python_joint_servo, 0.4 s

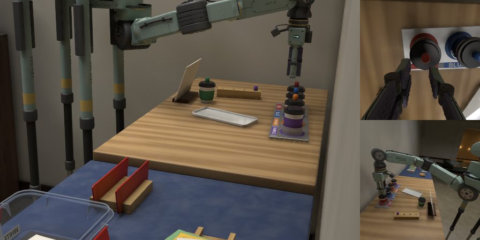R joints 41 104 -83 79 103 -100 39, 804 -6 131, 0 0 -100, 1 -100 0, 27. Torso joints 598. Base. Camera 903 -1606 445, -28 91 -30, 95 30 3
arm.servo_j([0.723, 1.819, -1.444, 1.378, 1.794, -1.740, 0.678])
arm.gripper.move(0.027)
torso.move(0.598)
base.move(0.000, 0.000, 0.000)

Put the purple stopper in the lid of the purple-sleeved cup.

arm.servo_j([0.784, 1.835, -1.416, 1.668, 1.854, -1.697, 0.911])
